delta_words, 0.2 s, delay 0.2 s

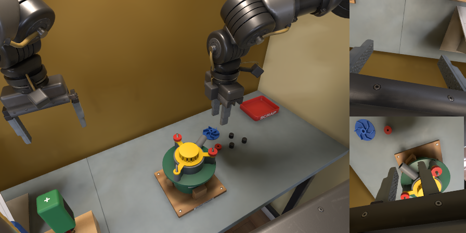R 110 412 484, 0 100 1, 40 1 -92, 35. L -291 345 376, 0 100 0, -91 0 -41, 110. Camera 1432, -3 65 76, 100 4 0

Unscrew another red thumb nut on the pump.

R left 22 down 16 near 68 tipnear 1 cw 45 L right 0
